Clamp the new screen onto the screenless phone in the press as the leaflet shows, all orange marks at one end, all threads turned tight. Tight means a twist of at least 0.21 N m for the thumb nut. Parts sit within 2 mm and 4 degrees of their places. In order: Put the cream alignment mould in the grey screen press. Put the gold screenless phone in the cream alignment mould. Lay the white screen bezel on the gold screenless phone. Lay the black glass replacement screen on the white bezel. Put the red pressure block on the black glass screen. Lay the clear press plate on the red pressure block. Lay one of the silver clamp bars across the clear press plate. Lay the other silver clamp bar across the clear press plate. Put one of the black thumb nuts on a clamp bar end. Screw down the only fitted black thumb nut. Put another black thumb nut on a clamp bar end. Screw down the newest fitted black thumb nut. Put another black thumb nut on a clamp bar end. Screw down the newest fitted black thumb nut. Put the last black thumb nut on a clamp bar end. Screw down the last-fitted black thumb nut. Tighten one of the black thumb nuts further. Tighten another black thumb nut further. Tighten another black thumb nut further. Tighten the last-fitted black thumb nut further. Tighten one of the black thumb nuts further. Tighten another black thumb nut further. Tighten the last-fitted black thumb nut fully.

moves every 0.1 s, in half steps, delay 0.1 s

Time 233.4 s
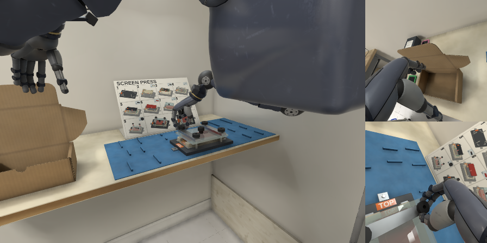C516 R494556438500600500407500537018t512531623i525565625m506563624r489543556l478542551e591527408 L410507370500600500590500456096t515512623i521394624m504394625r487393622l472396602e415498291

R498496492500506500500
R498496489500534500500m500488495
R496496488500566500500
R496496488500582500500
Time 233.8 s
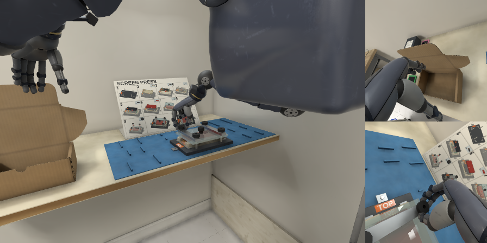C516 R494556438500600500415500552018t514531623i525566626m506563624r489543556l478542551e588530404 L410507370500600500590500456096t515512623i521394624m504394625r487393622l472396602e415498291

R496496488500580500500
R495496489500550500500t519528487
hold
R497496493500506500500t522526489i495482493
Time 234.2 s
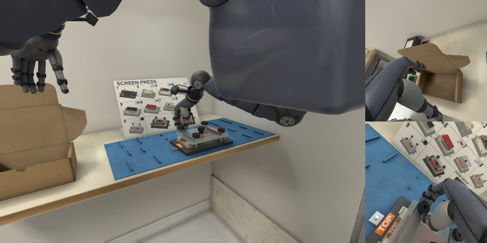C516 R494556437500600500445500584017t507532622i526565625m506563624r489543556l478542551e582534398 L410507370500600500590500456096t515512623i521394624m504394625r487393622l472396602e415498291

hold
hold
R495496489500526500500t521525490m499488495e484494506
R495496489500546500500e469494503
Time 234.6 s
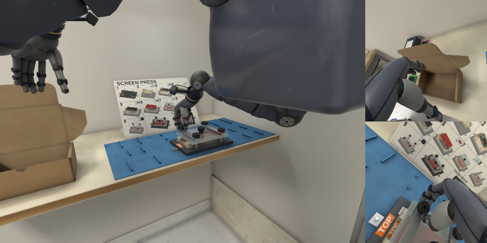C516 R494556437500600500448500585016t507533622i526565625m506563624r489543556l478542551e581534399 L410507370500600500590500456096t515512623i521394624m504394625r487393622l472396602e415498291

R494496491500534500500
Rt521523490m500492496
Rm500493497
Rt521522491
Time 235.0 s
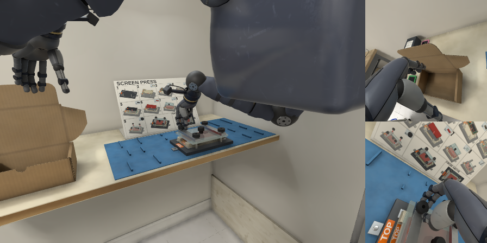C516 R495556438500600500465500594013t507534622i524565625m505560623r489543556l478542551e578534399 L411507370500600500590500456096t515512623i521394624m504394625r487393622l472396602e415498291

R487494487t513517495i497487496m500495498
Rt506506499i499495499m500498499
R489494488t500499500i500501500m500501500
Rt502498500i500502500m500501500
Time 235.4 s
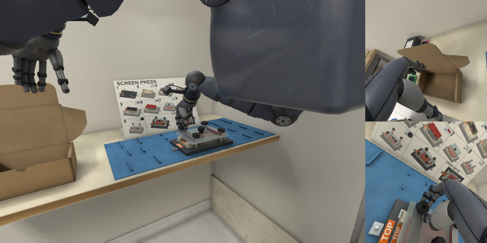C516 R494556437500600500465500594016t505533622i524566626m505562624r489543556l478542551e578534399 L410507370500600500590500456096t515512623i521394624m504394625r487393622l472396602e415498291

Rt502496500i500503500m500502500
R493496493t503496500i500503499m500502499
Rt506491501i500506499m501506499r500500503l500499504
Rt506492502i500504500m501507500r500499504l500499503
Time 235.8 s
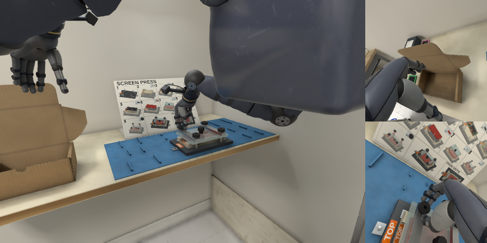C516 R493555436500600500465500594027t508527622i524571625m505568624r489542557l478541551e577533399 L410507370500600500590500457096t515512623i521394624m504394625r487393622l472396602e415498290

R501496498500498500500t506495502i500501501m502506501r500498507l501498505
R508480503500486500500r500499504l500500503
R518468510500468500500m500499501r500501503l500501503
R529476517498442499500t501500500r500500502l500500502
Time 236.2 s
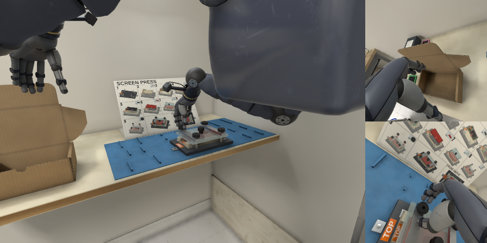C516 R494551437500600500454500589036t514522624i524572626m507574625r490541563l478540556e580532401 L410507370500600500590500457096t515512623i521394624m504394625r487393622l472396602e415498291

R540492523498422499500r500500502
R545500526500412500500
R547500527499410502500r500500501l501500501
R545500526499410502500r500499501l501500501
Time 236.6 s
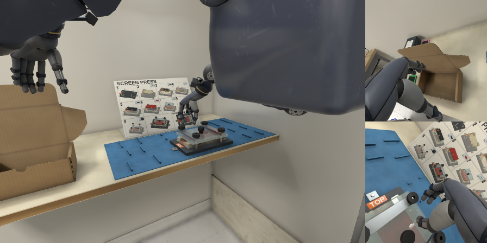C516 R504551442501600500410501544035t514522624i524572626m506572626r490541565l478540558e599524411 L410507370500600500590500456096t515512623i521394624m504394625r487393622l472396602e415498291

R543500526499412502500
R544500528499412502500r500499501l500499501
R544500528497410501500
R545502526497410501500
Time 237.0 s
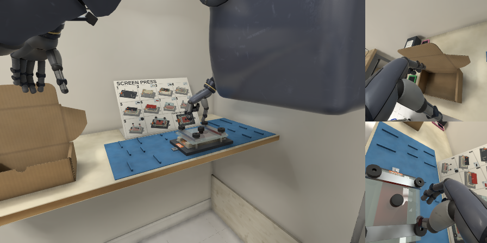C516 R513550448501600500402501478035t514522624i524572626m506572626r490540566l478539559e604515419 L410507370500600500590500456096t515512623i521394624m504394625r487393622l472396602e415498291

R542504524499416502500
R528520516500442500500
R513532506498472499500
R504524501498490499500
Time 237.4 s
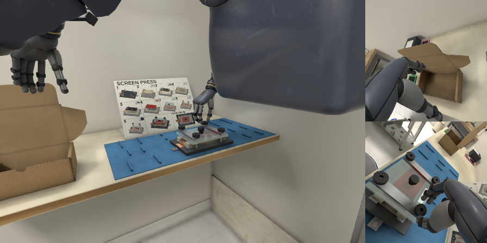C516 R519554451500600500421500439035t514522624i524572626m506572626r490540566l478539560e599511422 L410507370500600500590500456096t515512623i521394624m504394625r487393622l472396602e415498291

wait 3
R500500500
hold
R501502503
hold
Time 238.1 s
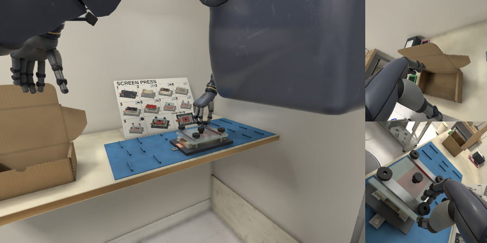C516 R520555451500600500422500438035t514522624i524572626m506572626r490540566l478539560e598511422 L410507370500600500590500456096t515512623i521394624m504394625r487393622l472396602e415498291

hold
hold
Re495508497
Re486518488
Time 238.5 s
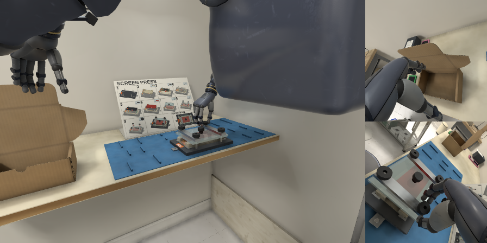C516 R520556452500600500422500438035t514522624i524572626m506572626r490540566l478539560e598512422 L410507370500600500590500456096t515512623i521394624m504394625r487393622l472396602e415498291

Re482526483
R498500499e481526482
Re486518488
R500500500
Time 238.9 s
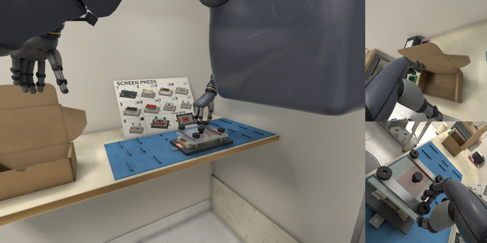C516 R519556452500600499422499438035t514522624i524572626m506572626r490540566l478539560e594517419 L410507370500600500590500457096t515512623i521394624m504394625r487393622l472396602e415498291

hold
hold
R503498478
R509498462
R536500479
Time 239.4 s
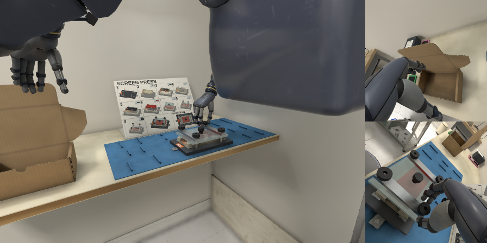C516 R520555449500600500422500438035t514522624i524572626m506572626r490540566l478539560e597518417 L410507370500600500590500456096t515512623i521394624m504394625r487393622l472396602e415498291

R553500507t501500500
R519502530
R471502543
R455500559
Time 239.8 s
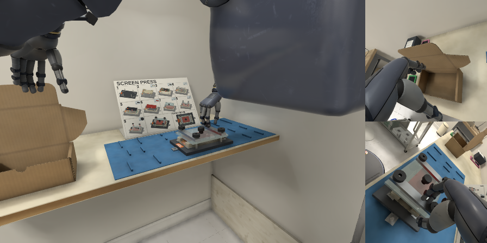C516 R525555450500600499422499437038t515522624i524572626m508577626r490540566l478539560e597517418 L411506370500600500590501456096t515512623i521394624m504394625r487393622l472396602e415498291

R458502561m498492498
R454502517i498494499m499494498
R455500462i498492498m500499499
R488498446i499498499m501500500
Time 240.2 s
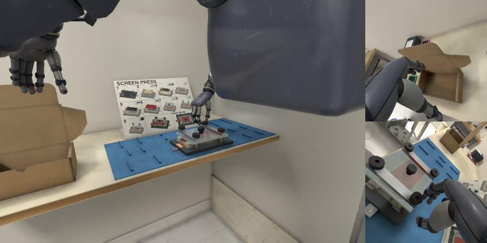C516 R515556456500600499422499438035t515522624i524572626m506571625r490540566l478539560e588515420 L410507370500600500590500457096t515512623i521394624m504394625r487393622l472396602e415498291

R524498458m501501501
R533500459i500501501
R522500457t507505500
R512500493t508509500
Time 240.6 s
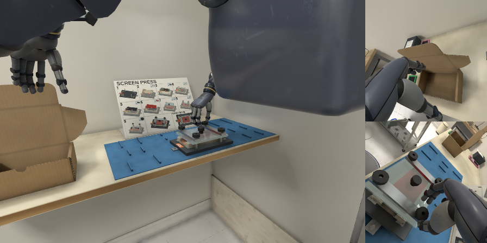C516 R519556447500600500422500438042t511515625i524572625m507572626r490540566l478539560e596519416 L410507370500600500590500456096t515512623i521394624m504394625r487393622l472396602e415498291

R507500536t505510500
R503500538t501503500
Rt498500500
Rt498498500
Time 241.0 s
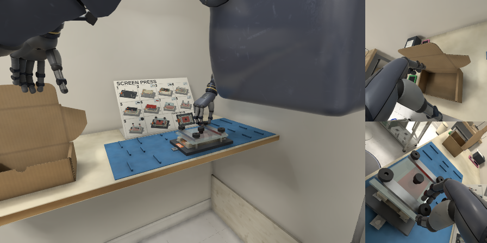C516 R520556451500600499422500438033t517524625i524572626m507572626r490540566l478539560e594517418 L410507370500600500590500457096t515512623i521394624m504394625r487393622l472396602e415498291

Rt498498500
hold
hold
R496500502t500509500i500493500m500491500
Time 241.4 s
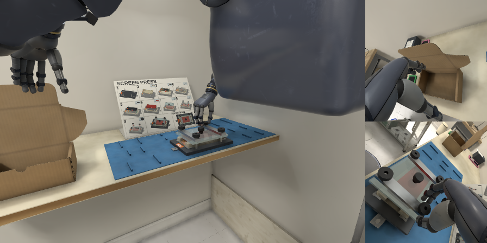C516 R520556451500600500422500438035t515522625i524572626m507572626r490540566l478539560e594517418 L410507370500600500590500456096t515512623i521394624m504394625r487393622l472396602e415498291

R495500504t500511500m500489500
Rt500506500i500493500m500494500
Rt500502499i500498499
Rt501517494i499491497m499492496r500501499l501500499
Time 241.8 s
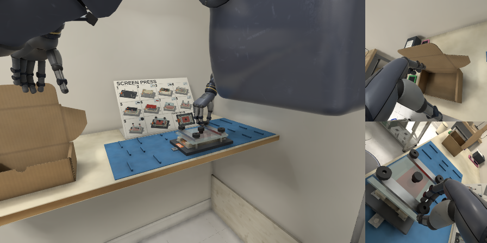C516 R519556452500600499422500438024t516526625i524566626m507565626r490540566l478539560e594517419 L410507370500600500590500456096t515512623i521394624m504394625r487393622l472396602e415498291

Rt503531488i498485495m499485493r500500497l501500497
Rt504541481i497481493m499481490
Rt504541481i497480493m499481491r500500497l501501497
Rt503538483i497482493m498482491r500500497l501501497
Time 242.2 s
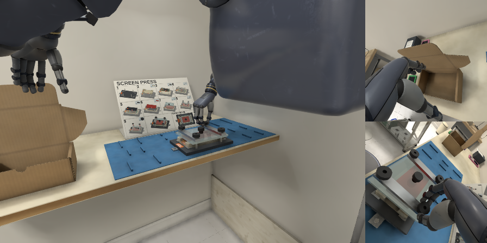C516 R519556452500600499422500438020t516529624i524564625m507564625r490540563l479539557e594517419 L410507370500600500590500456096t515512623i521394624m504394625r487393622l472396602e415498291

Rt501530488i498486495m498486493
Rt502531487i497485495m499485493r500500497l500500498
Rt502533486l500500498
R498498499500506500500t502535485i497483494m500484493r500501497l500500498
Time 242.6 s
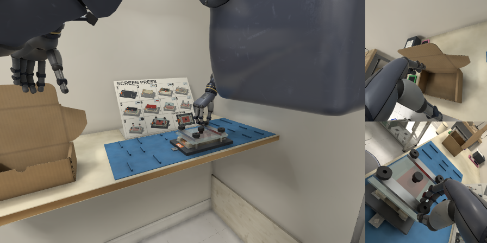C516 R519556452500600499422500438020t516528624i524564625m505564625r490540559l479540553e594517418 L410507370500600500590500456096t515512623i521394624m504394625r487393622l472396602e415498291

R500498500500534500500t502534486i497484494l500501498
R500500500500566500500t502533486r500501498
R500500500502580501500
R499500502502584501500
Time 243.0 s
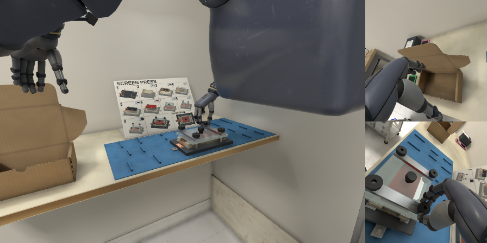C516 R520556452500600500403500474020t515528624i523564625m505564625r490541557l478541552e602522413 L410507370500600500590500456096t515512623i521394624m504394625r487393622l472396602e415498291

R499500502500584500500t503532487i498485495m500485493r500501499l500501499
R501500503500576500500
R499498504500548500500t508532487m499483492r500501499
R501498506501518498500
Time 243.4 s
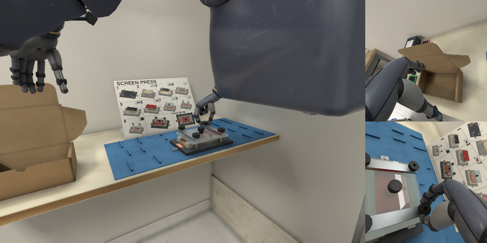C516 R520556451499600499403500525020t510529624i524563625m506565625r490542556l478542551e607527406 L410507370500600500590500457096t515512623i521394624m504394625r487393622l472396602e415498291

hold
R499498504t509531488i498487495m501485493r499501500
R501498503500506500500
R501498503500534500500
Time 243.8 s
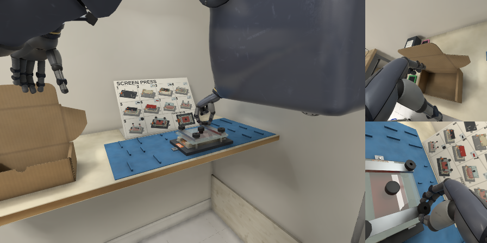C516 R520556452500600499404500529020t512529624i525563625m506564625r490543556l478542551e607527405 L410507370500600500590500456096t515512623i521394624m504394625r487393622l472396602e415498291

R501498503501566498500t508530488m499486494e483530464
R502498501501580498500
R502498501501578498500t510530488
R502498504500550500500t515529489
